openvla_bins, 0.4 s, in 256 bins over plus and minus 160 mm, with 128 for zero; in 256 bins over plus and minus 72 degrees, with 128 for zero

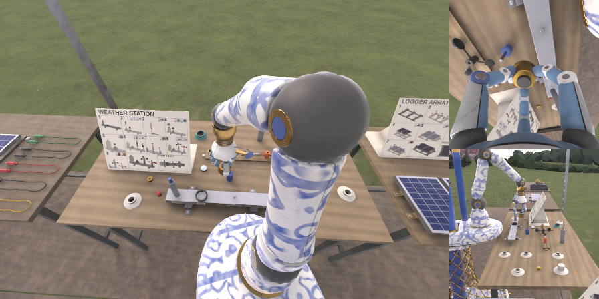R -1 66 694, 0 64 77, -79 47 -39, 34, tips 0 -24 146, 21 13 146, -22 13 146. Base. Head -14 50. Camera 755, 0 -64 -77

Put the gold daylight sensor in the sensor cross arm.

70 173 128 128 114 111 34 128 128 128 128 128 128 127 128 129 128 128 128 128 128
